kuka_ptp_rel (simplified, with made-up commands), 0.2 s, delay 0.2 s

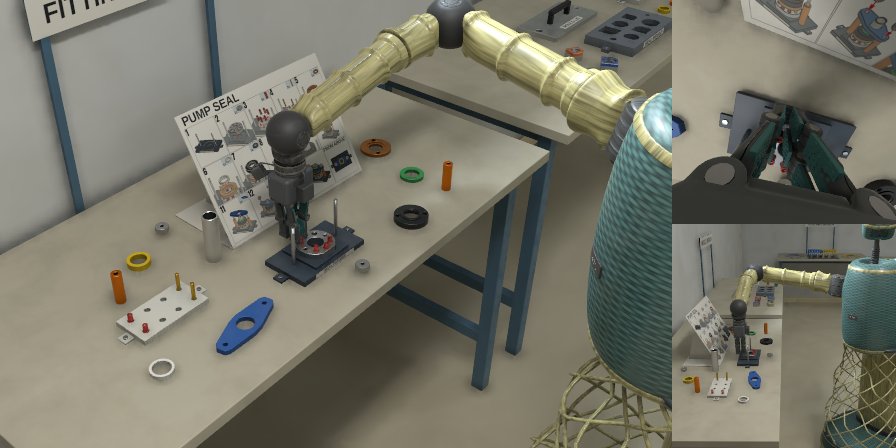R joints 102 54 70 104 95 79 -92, 736 -288 58, -1 0 -100, -63 -77 1, 9. Torso joints 620. Base. Camera 632 1157 1112, 1 -81 -58, -100 -1 0

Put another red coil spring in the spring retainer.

PTP_REL {A1 -0.03, A2 -0.29, A3 -0.21, A4 -0.06, A5 -0.28, A6 0.10, A7 0.24}
GRIP(6.8)
